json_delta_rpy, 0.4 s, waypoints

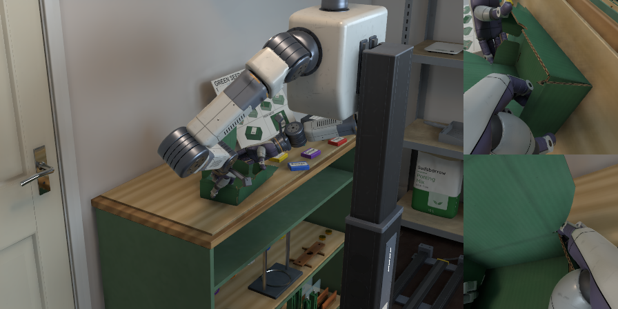R 399 -99 58, -2 89 -46, 99 -3 -12, 96, tips 21 -32 111, 19 128 109, 4 125 112, -12 127 108, -28 118 91. L 385 85 41, 50 6 -87, -7 100 3, 30, tips 16 -32 124, 24 -79 125, 6 -75 125, -10 -40 66, -21 -39 59. Base. Camera -677 1542 903, 53 -76 -38, -82 -57 0

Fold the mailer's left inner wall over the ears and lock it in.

{"right": {"position": {"x": -0.4, "y": 0.3, "z": -1.0}, "rotation": {"roll": -0.4, "pitch": -1.0, "yaw": 0.1}, "thumb": {"thumb_x": -6.0, "thumb_y": 4.0, "thumb_z": 2.6}, "index": {"index_x": 1.4, "index_y": -2.3, "index_z": 1.7}, "middle": {"middle_x": -0.1, "middle_y": -1.4, "middle_z": 0.7}, "ring": {"ring_x": 0.1, "ring_y": 0.4, "ring_z": -0.2}, "little": {"little_x": -0.1, "little_y": 0.6, "little_z": -0.7}}, "left": {"position": {"x": -1.3, "y": 5.5, "z": 2.5}, "rotation": {"roll": -8.0, "pitch": -0.6, "yaw": -4.7}, "grip": 0.27, "thumb": {"thumb_x": -0.6, "thumb_y": -3.4, "thumb_z": 0.0}, "index": {"index_x": -0.8, "index_y": 1.8, "index_z": 0.0}, "middle": {"middle_x": 0.2, "middle_y": 2.0, "middle_z": 0.0}, "ring": {"ring_x": 0.5, "ring_y": 0.3, "ring_z": 0.4}, "little": {"little_x": -0.1, "little_y": 0.6, "little_z": 0.1}}, "base": {"forward": 0.2, "left": 0.0, "turn_left": 0.0}}
